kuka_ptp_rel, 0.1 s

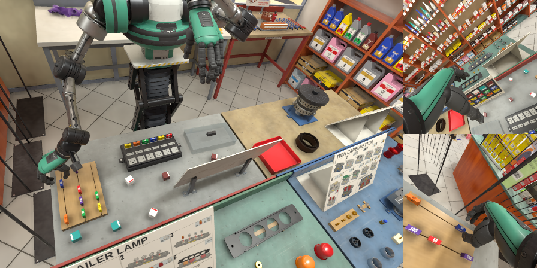R joints 5 38 -3 84 1 -88 89, 398 -531 68, -1 0 -100, 0 -100 0, 29, tips 15 24 124, 23 68 125, 6 69 125, -10 40 66, -21 39 59. L joints 97 0 -59 76 52 -108 61, 490 -85 555, 0 0 -100, -100 0 0, 96, tips 15 12 123, 21 -106 124, 4 -106 125, -13 -107 122, -28 -104 102. Torso joints 441. Base. Camera 940 -365 871, -52 43 -74, 45 87 19

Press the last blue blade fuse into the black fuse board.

R: PTP_REL {A1 0.38, A2 -0.46, A3 -0.45, A4 -1.21, A5 -0.43, A6 0.87, A7 0.25}
R: GRIP(26.3)
R: SET_thumb({thumb_x -0.1, thumb_y 1.9, thumb_z 0.0})
R: SET_index({index_x 0.0, index_y -2.0, index_z 0.0})
R: SET_middle({middle_x 0.4, middle_y -1.7, middle_z 0.0})
